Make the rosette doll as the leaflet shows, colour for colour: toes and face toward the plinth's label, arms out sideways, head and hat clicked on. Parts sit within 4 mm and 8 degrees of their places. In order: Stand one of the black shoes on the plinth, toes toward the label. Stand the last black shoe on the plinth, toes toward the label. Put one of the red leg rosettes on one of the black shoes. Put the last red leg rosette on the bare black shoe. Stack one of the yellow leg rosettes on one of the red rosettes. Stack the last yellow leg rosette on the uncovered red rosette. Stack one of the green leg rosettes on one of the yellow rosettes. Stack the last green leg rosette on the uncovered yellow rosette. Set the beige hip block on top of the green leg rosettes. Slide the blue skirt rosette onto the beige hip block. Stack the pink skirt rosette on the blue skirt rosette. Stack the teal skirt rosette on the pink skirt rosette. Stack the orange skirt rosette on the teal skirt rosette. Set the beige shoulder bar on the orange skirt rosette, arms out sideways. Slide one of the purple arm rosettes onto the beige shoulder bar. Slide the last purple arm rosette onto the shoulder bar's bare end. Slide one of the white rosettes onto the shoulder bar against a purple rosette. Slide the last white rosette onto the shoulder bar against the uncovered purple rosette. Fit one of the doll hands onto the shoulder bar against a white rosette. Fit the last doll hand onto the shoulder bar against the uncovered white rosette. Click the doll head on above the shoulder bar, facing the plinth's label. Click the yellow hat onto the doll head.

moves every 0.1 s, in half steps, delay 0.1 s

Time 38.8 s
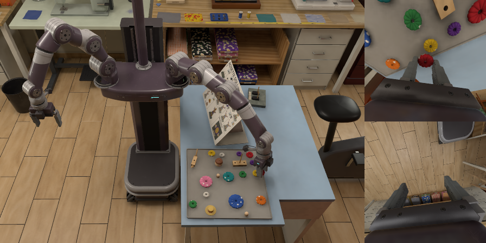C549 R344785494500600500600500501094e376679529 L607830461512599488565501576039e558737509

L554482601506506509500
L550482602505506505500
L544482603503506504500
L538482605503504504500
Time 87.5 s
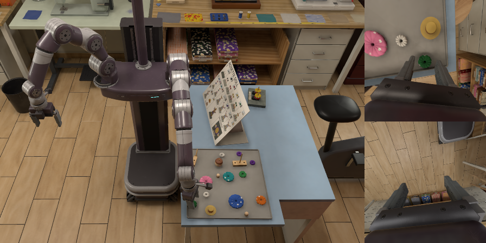C549 R344786494500600500600500501094e376679530 L518837419518598494467501405052e504747482

L500522502
L500512502
L500504502
hold
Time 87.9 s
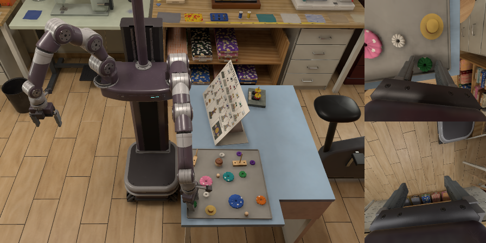C549 R344786494500600500600500501094e376679530 L518842419518598494468501405052e504750482

hold
L500498502498500500480
hold
hold
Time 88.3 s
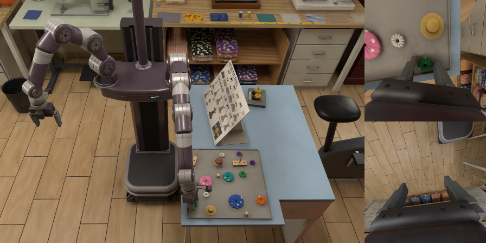C549 R344786494500600500600500501094e376679530 L518842419518598493468500405039e504750482

hold
L501496504
L501484504500500500490
L503468505
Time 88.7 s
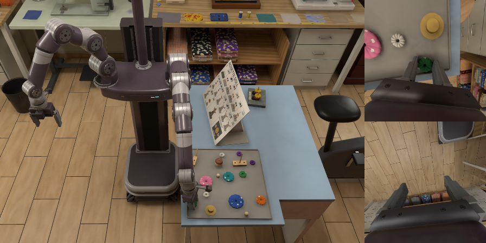C549 R344786494500600500600500501094e376679530 L518841419518598493468500405039e504748482

L514446520500496500500
L528428539502492500500
L541422559502488502500
L551422571502484502500
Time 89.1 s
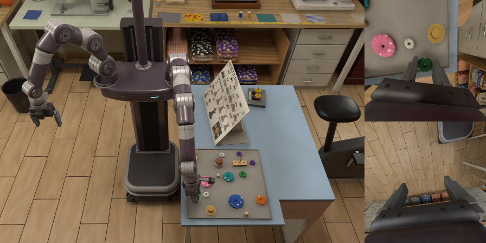C549 R344786494500600500600500501094e376679530 L525826427518598494473499404039e507730484

L557426580504482501500
L560430584504482501500
L560432584504482501500
L560432584504482501500
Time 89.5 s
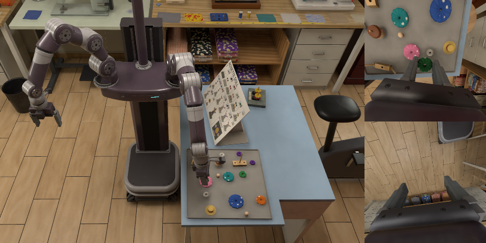C549 R344786494500600500600500501094e376679529 L535814441518598497484500401039e514710493

L560432584504482501500
L560432582504480501500
L560432582504480501500
L560434582504482499500
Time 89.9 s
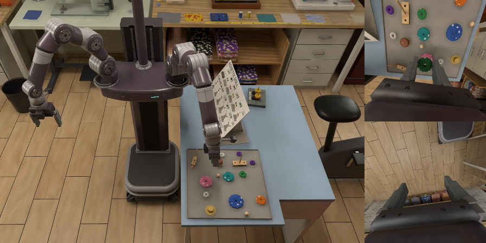C549 R344785494500600500600500501094e376679529 L547800458517599501497501400039e519696505

L560432582504482499500
L560432584504482499500
L560434584504480499500
L562436585504480499500
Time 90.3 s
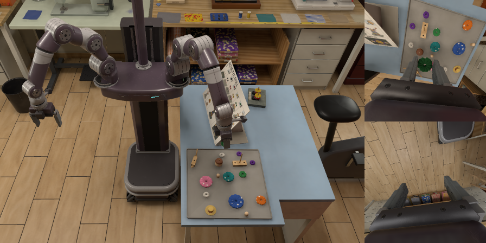C549 R344785494500600500600500501094e376679529 L559787475517598504510502401039e523685518

L564440585502478500500
L565444587502476500500
L565448589502472500500
L568450590502470500500
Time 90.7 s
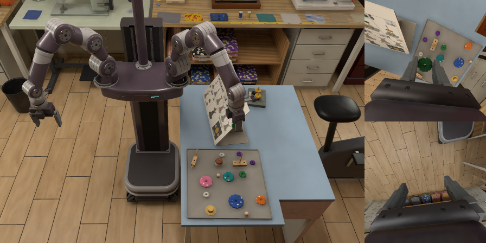C549 R344785494500600500600500501094e376679529 L573774494516599507530502404039e525678530

L570458592502468498500
L572464593502466498500
L572472593502464498500
L571480596502462498500
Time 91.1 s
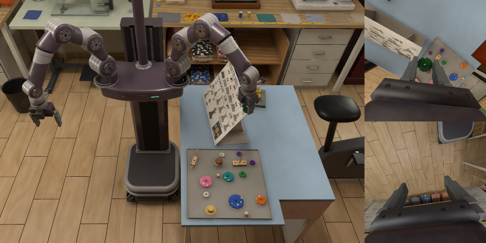C549 R344785494500600500600500501094e376679529 L586768511514598510549502413039e529676539

L568494600499460496500
L564508603499462496500
L558520604500464498500
L552530604502466498500
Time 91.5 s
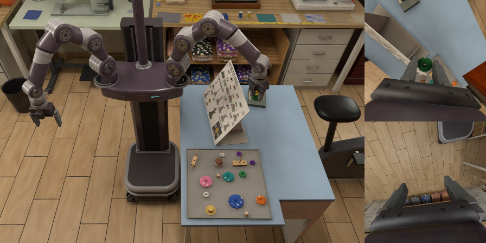C549 R344785494500600500600500501094e376679529 L599769531512598513570500429039e536678546

L546542603502468498500
L539552602502470498500
L533558599502474498500
L530560596502476498500
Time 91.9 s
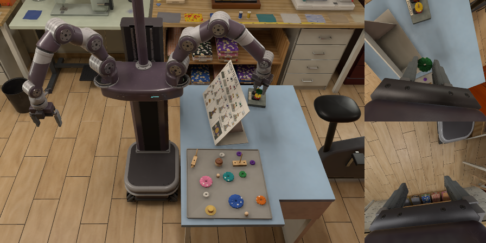C549 R344785494500600500600500501094e376679529 L607779552510598515584500445039e546683553

L526566597500476498500
L524568595500478498500
L524570595502478500500
L524570595502478500500
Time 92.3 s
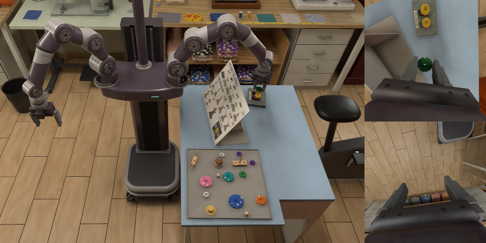C549 R344785494500600500600500501094e376679529 L612793571507598516591500460039e555692561

L523570593502478498500
L524570595502478498500
L523568593504478497500
L524564589504480497500
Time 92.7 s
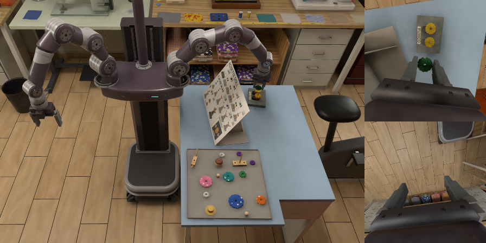C549 R344785494500600500600500501094e376679529 L617808590504598518597501474039e564705572

L522554579502484498500
L520542565502488498500
L515526544
L512514528
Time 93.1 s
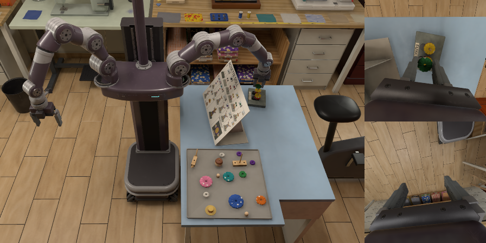C549 R344785494500600500600500501094e376679529 L622817604503598519599500483039e568716579

L505506513
hold
hold
hold
hold
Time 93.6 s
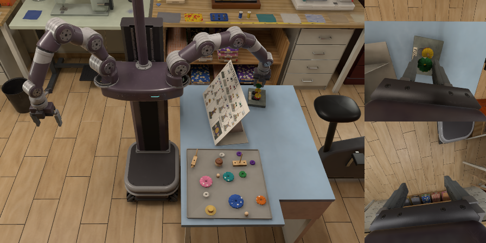C549 R344785494500600500600500501094e376679529 L622818605504598519599500483039e568718580

hold
L497498496
hold
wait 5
L506502511
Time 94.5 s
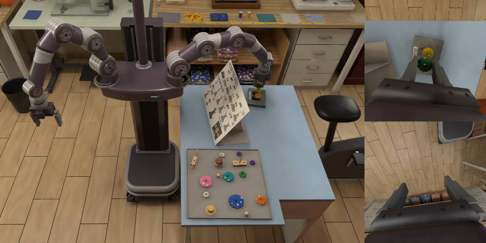C549 R344785494500600500600500501094e376679529 L622818605504598519599500483039e568717580

L513508522
L513510524
L510508520502500500500
L506508511
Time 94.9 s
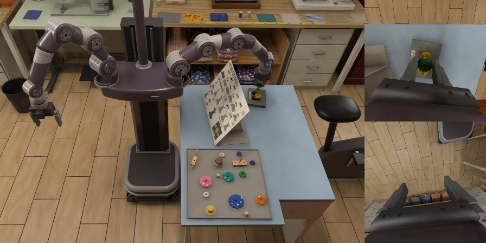C549 R344785494500600500600500501094e376679529 L625820609503598519599500483039e570722582

L501510504
L498512500
L498514500
L500520498
